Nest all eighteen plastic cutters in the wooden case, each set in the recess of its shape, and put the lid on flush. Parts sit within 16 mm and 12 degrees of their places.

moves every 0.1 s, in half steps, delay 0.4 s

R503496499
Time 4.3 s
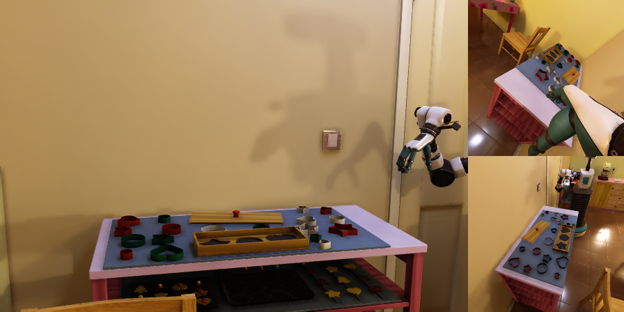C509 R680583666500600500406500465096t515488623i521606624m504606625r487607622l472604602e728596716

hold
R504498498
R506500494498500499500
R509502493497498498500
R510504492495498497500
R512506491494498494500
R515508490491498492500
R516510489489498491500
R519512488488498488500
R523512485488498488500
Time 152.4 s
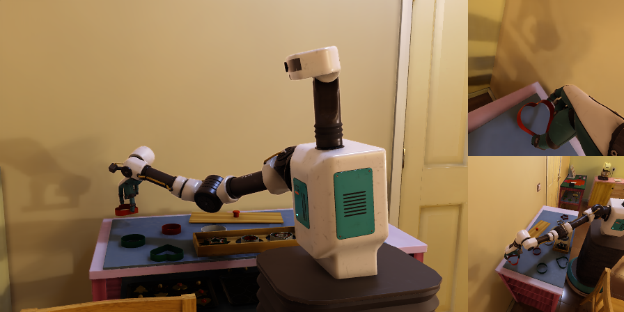C509 R404618656500600499439501579050t515503624i515592625m506544567r490541560l479540555e488591599

R475498385500504500500
R490496383500506500500
R506498380
R518496383500504500500
R529498385500504500500
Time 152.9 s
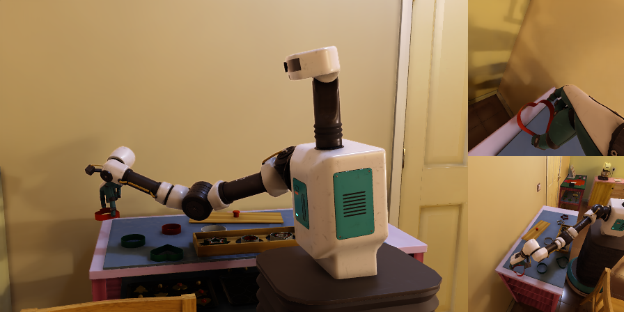C509 R393615631500600500442500581050t515503624i515592625m506544566r490541559l478541554e479593584

R535498386498506499500
R541498392
R545496396501504498500
R545498408501504498500
R537498426
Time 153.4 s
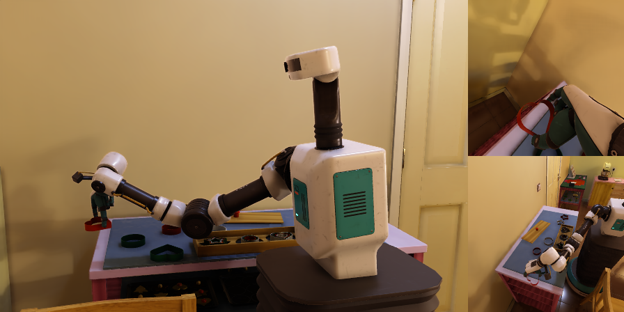C509 R395615600499600501446499584050t515503624i515592625m506544566r490541559l478541554e479603569

R526498452
R513496478
hold
hold
hold
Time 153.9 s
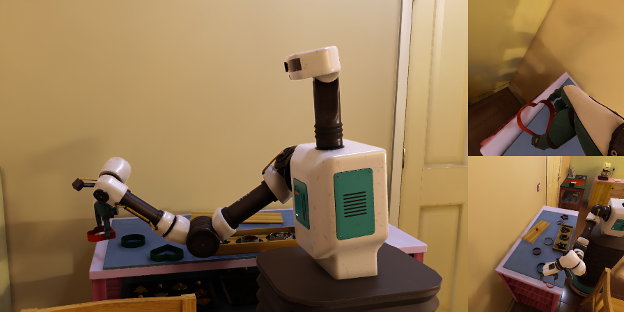C509 R404615578500600501449499586050t515503624i515592625m506544566r490541559l478541554e483612555

R501496498
hold
B495502495
B487506485
B478511474
B469516464
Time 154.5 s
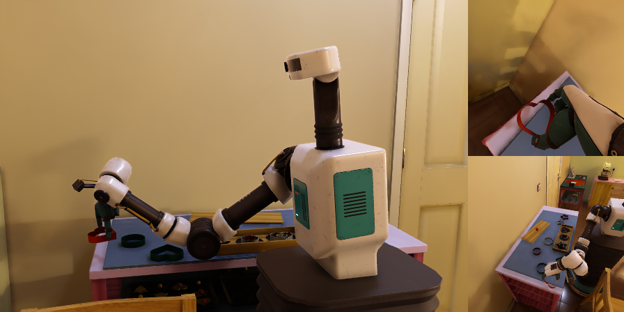C509 R405615576501600500448500586050t515503624i515592625m506544566r490541559l478541554e483613553

B460521454
B454525446
B449528439
B445530433
B440533428
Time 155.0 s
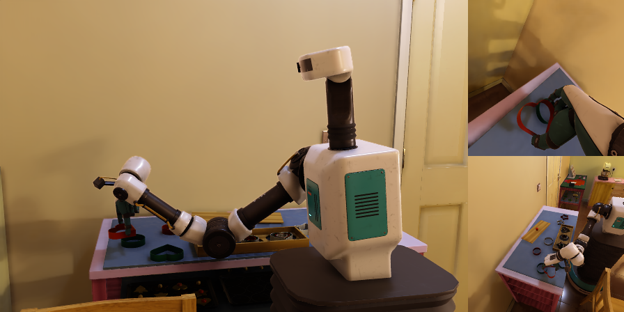C509 R422615587501600500456500590050t515503624i515592625m506544566r490541559l478541554e496613556

B439534427
B439534427
B439534426
B441533429
B445530434
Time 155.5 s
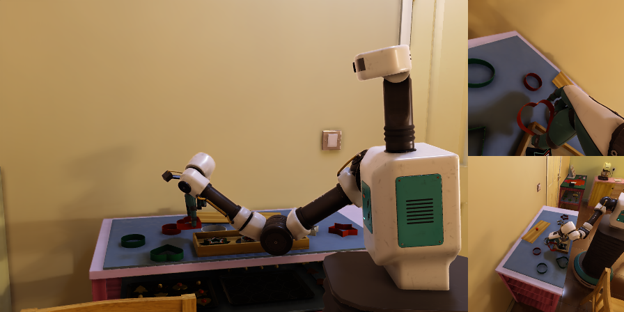C509 R470616607501600500476500597050t515503624i515592625m506544566r490541559l478541554e538613561

B450527441
B455524447
B464519457
B471515465
B479510475
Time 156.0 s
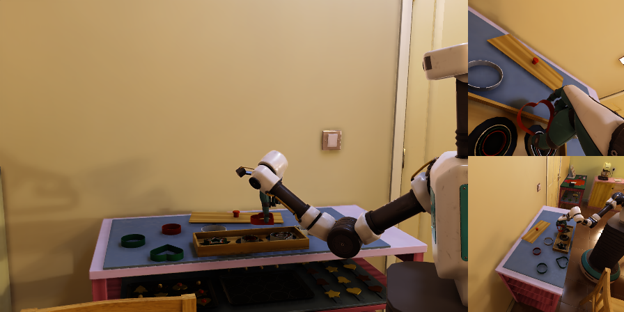C509 R537615616500600500504500600050t515503624i515592625m506544566r490541559l478541554e585612555

B489505487
hold
hold
hold
hold
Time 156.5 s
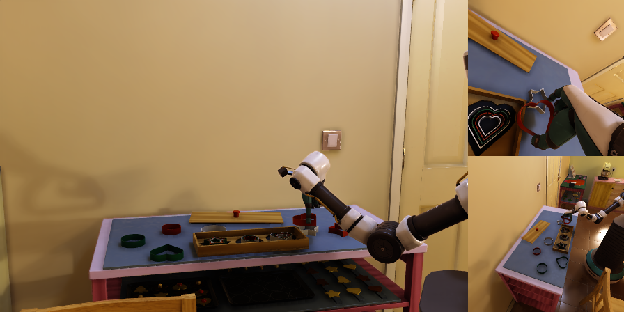C509 R570615614500600500517500599050t515503624i515592625m506544566r490541559l478541554e612613546

hold
hold
hold
hold
hold
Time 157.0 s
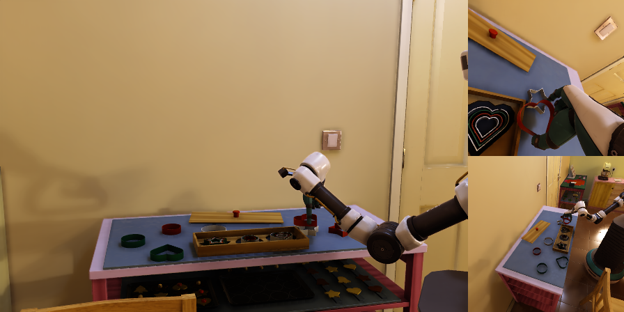C509 R569615615501600500517500599050t515503624i515592625m506544566r490541559l478541554e613613546

hold
hold
R480496491500510500500
R459496483500520500500
R435496473500530500500
R427496471502536501500
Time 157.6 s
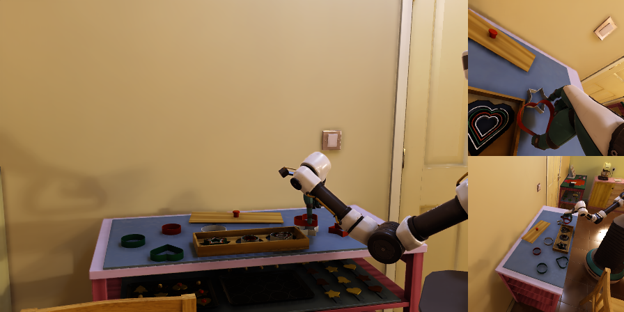C509 R569615615501600500517500599050t515503624i515592625m506544566r490541559l478541554e613613546

R422502470502538501500
R428512472502536501500
R448528478502526501500
R473536486502516501500
R491526495499508502500
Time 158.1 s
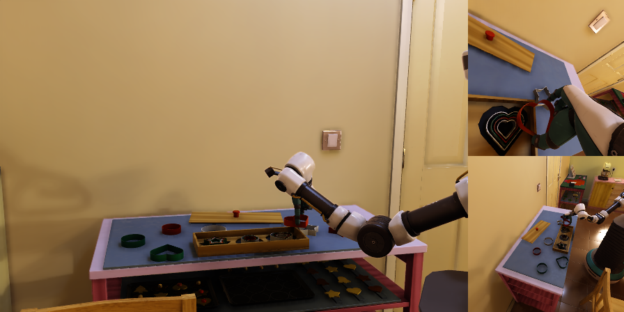C509 R559615611501600500534500594050t515503624i515592625m506544566r490541559l478541554e603605541

R499510497
hold
hold
hold
hold
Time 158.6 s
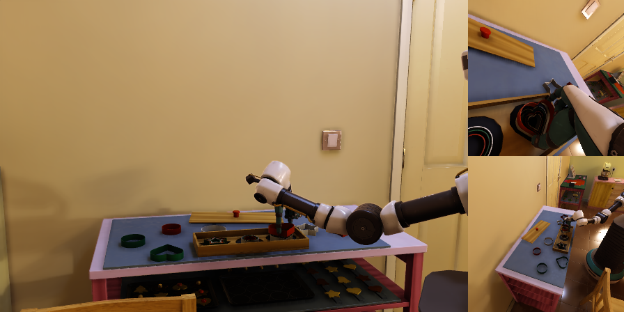C509 R547622607500600500553500585050t515503624i515592625m506544566r490541559l478541554e595596537

R502498497
R502502497501500498500
R502506497
R500508496
R502508497
R502508497
R502508497
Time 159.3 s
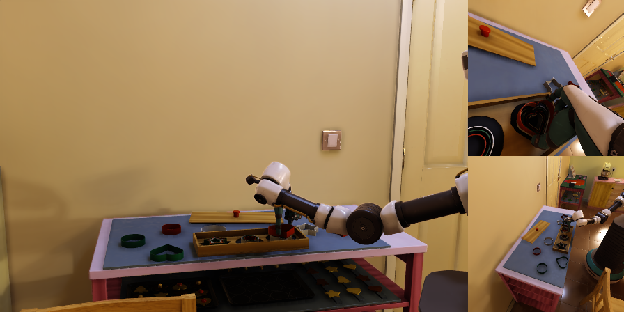C509 R547622607500600500553500585050t515503624i515592625m506544566r490541559l478541554e595596537

R502508497
R502508497
R501508498
R501508498
R501506498
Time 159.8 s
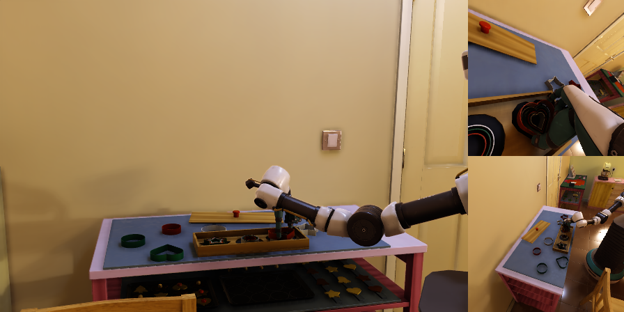C509 R547625607501600500553500585050t515503624i515592625m506544566r490541559l478541554e595597537

hold
Rt499505500i501494501
hold
hold
Rt500503500i500497500
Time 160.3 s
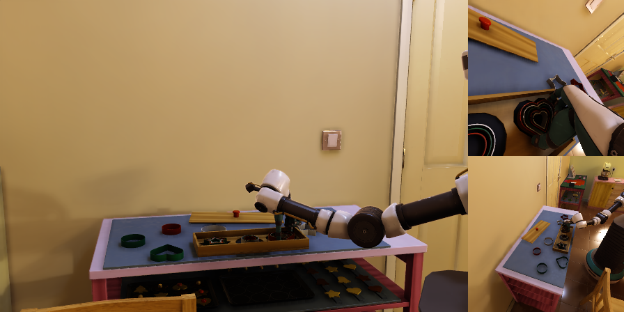C509 R547629607501600500553500585050t515503624i515592625m506544566r490541559l478541554e596598536

R502494497t501500500i499500500
R502492497t501498500i500503500
R500488496t501496500i500505500
R499476497t500493500i500507500m500500502r500500502l500500501
R499462497i500504500m500500505l500499503
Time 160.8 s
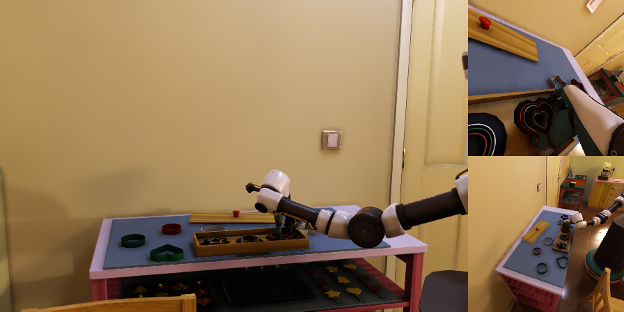C509 R547629607501600500553500585050t514503624i515592626m506544566r490541559l478541554e596598536

R502452497m500500506l500499504
R504450498501500503500m500500505r500500502l501499503
R502458497l501499502
R502466497m500500502r500500502l500500502
Rr500500502
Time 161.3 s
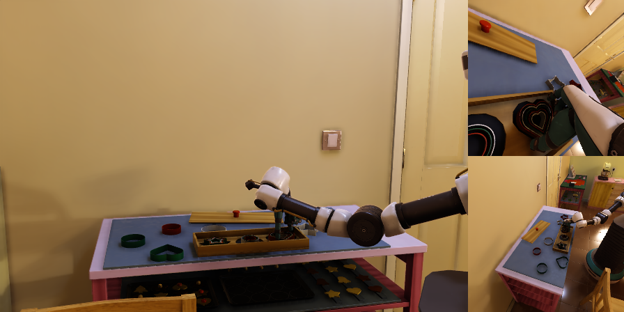C509 R547625607501600500553500585061t515496624i515600626m506543569r490541561l478540555e595597537

R501490498l500500501
Rr500500502
hold
Rr500499501
hold
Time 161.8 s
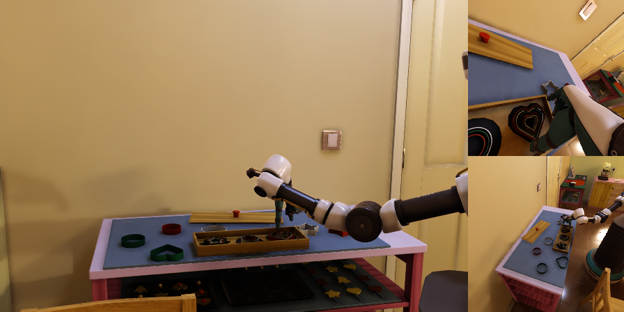C509 R547617607499600500553500585062t515495624i515599626m506543574r490541563l478539559e594595537

R503496499500496500500t500507500i500495500
R513490513500484500500t500503501
R527486530500468500500t500507501i500495501m500500498r500500499l500500498
R543486549500452500500t500504500i500497500m500501500r500500501l501500500
R553492559501440498500t500502499m500500501
R560494568501436498500t500501499i500499499m500500501l500500501
R557498569500434500500t500503500i500498500
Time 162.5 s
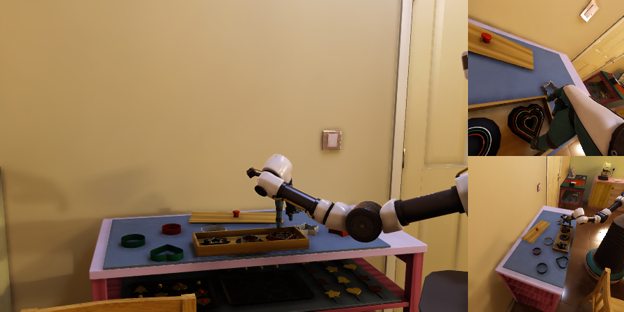C509 R548616608500600500549500587055t515499625i515594626m506543574r490540566l478539560e595596538

R555506565500436500500i500497500
R552520558500438500500t500504500r500500499
R536534537500458500500t500506500i500496500m500500497r500500497l501500498
R518540517502478501500t500501500i500500499m500499500r499500500l501500500
R503528502502492501500t500505500i500495500m500500499r500500499l500500499
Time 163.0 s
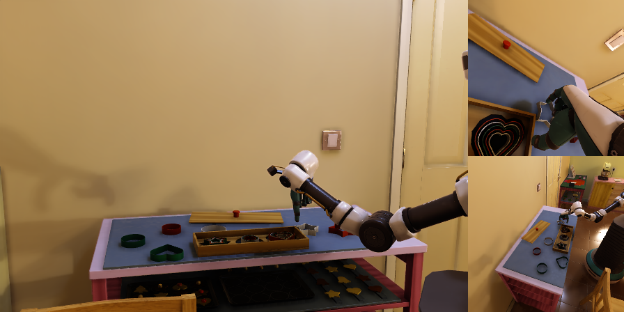C509 R560615623500600500504500600049t515503624i515591626m506544574r490540566l479539560e609606549

Rt500497500i500501500m500500502r500500501l500500501
R501496498
Rm500500501
hold
hold
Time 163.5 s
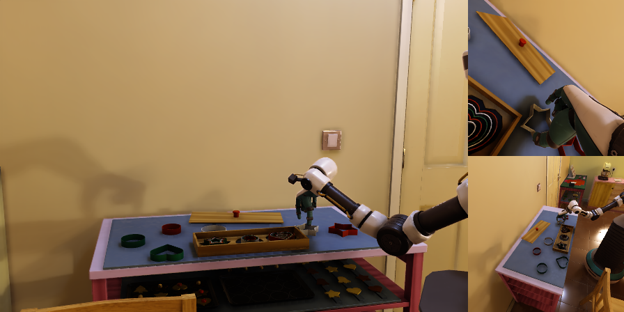C509 R568623632500600500472500596042t515508625i515587625m506543573r490540565l479539559e624611556

R501502498
R501510498500502500500
R501520498
R500524496
R500522496
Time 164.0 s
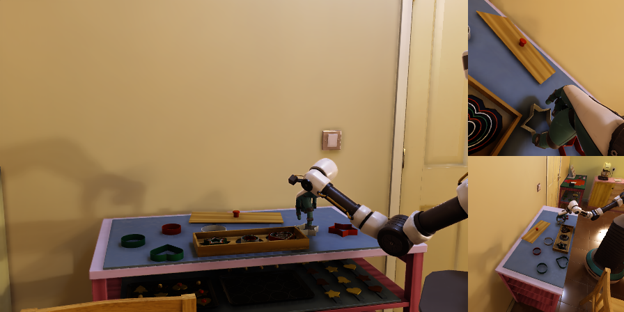C509 R568623632500600500472500596045t515506624i515588626m506543574r490540566l479539560e624611556

R500516496
R501508498
hold
hold
hold
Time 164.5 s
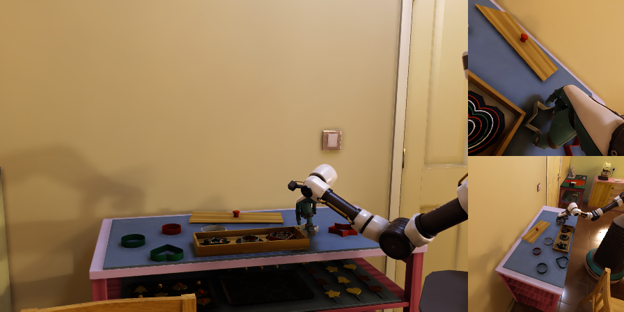C509 R568629632500600500473500596045t515506624i515588626m506543574r490540566l479539560e625613555

hold
Rt500505500i500495500
Rt500511500i500489500
Rt500511500i500489500
Rt500502500i500498500
Rt500504499i500496499m500500497r500501498l500500498
Rr500500497
R502492497t501506500i501494500m500500497l501500497
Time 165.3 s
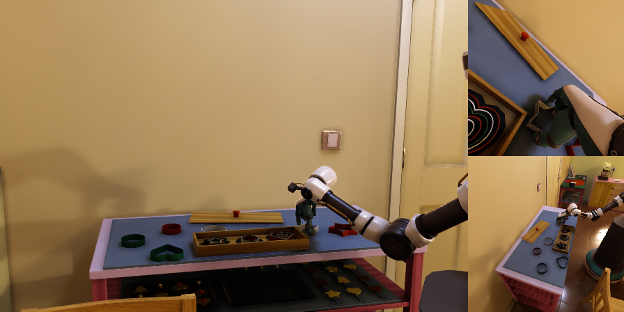C509 R568630632500600500473500596041t515508625i515585626m506543574r490540566l479539560e625614555

R500476496t501506500m500500497r500500497
R500456496m500500497r500500497l501501497
R499440495i500494499m500500497
R498436487m500500497r500501498l500501498
R494442464
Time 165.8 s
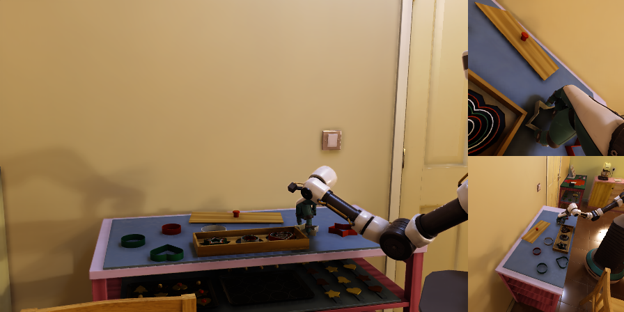C509 R568630632500600500473500596033t515513624i515579625m506544571r490540563l479539557e625614555

R486456441
R484474433
R486486441
R492494463
hold
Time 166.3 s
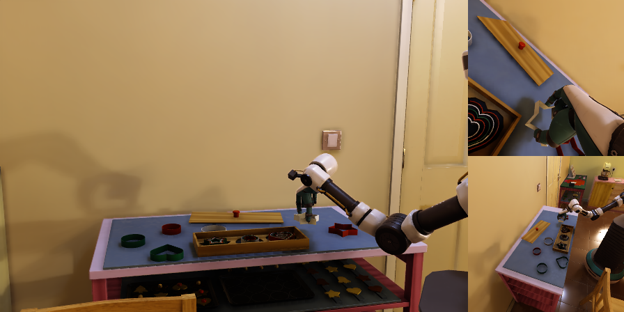C509 R567618629500600500473500596033t515514624i515579625m506544567r491541560l479540554e622610556

hold
hold
hold
B501500501
B505499509
